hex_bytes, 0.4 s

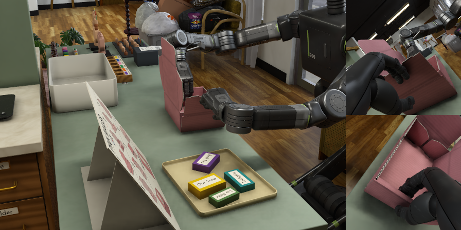R 35 594 1577, -2 100 5, 24 5 -97, 7, tips 14 35 125, 24 58 126, 6 57 124, -10 41 61, -21 39 56. L 114 528 1280, -23 68 70, 21 73 -65, 31, tips 15 -23 124, 24 -70 125, 7 -69 125, -10 -40 66, -21 -39 59. Base. Camera 636, -1 39 92, 100 3 0

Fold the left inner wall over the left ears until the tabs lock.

800800800800800800F408008008008028128008008008008018008147FB80080F815661A1E89D838820ABC8008008008008008007F37F880C800800800800800800800800800
